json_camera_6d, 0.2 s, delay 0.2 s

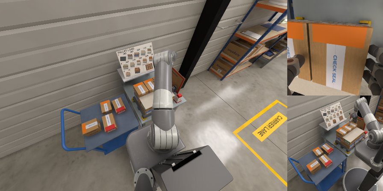R 186 -178 1074, -26 65 72, 85 -20 49, 124, tips 0 -75 176, 30 73 178, 0 73 178, -30 72 178. Base. Camera 1079, 0 -57 -82
{"arm": {"position": [0.186, -0.178, 1.074], "rotation": [-0.463, -0.732, 0.500, 0.849, -0.203, 0.488], "gripper": 0.124, "thumb": [0.000, -0.075, 0.176], "index": [0.030, 0.073, 0.178], "middle": [0.000, 0.073, 0.178], "ring": [-0.030, 0.072, 0.178]}, "base": [0.000, 0.000, 0.000]}

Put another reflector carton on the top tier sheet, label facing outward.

{"arm": {"position": [0.184, -0.195, 1.047], "rotation": [-0.466, -0.731, 0.499, 0.847, -0.206, 0.490], "gripper": 0.134, "thumb": [0.000, -0.080, 0.176], "index": [0.030, 0.077, 0.178], "middle": [0.000, 0.078, 0.178], "ring": [-0.030, 0.077, 0.178]}, "base": [0.000, 0.000, 0.000]}
